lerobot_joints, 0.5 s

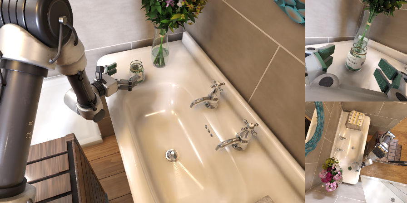R joints -58 44 132 -154 76 -1, 636 442 913, 83 53 -17, 54 -84 -1, 111. Camera 516 -232 1522, 22 61 -76, 94 -33 1
{"j1.pos": -58.1, "j2.pos": 44.2, "j3.pos": 131.5, "j4.pos": -154.2, "j5.pos": 76.5, "j6.pos": -1.3, "grip.pos": 100}

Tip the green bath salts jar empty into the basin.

{"j1.pos": -54.5, "j2.pos": 49.8, "j3.pos": 123.0, "j4.pos": -157.4, "j5.pos": 74.0, "j6.pos": -2.4, "grip.pos": 93}
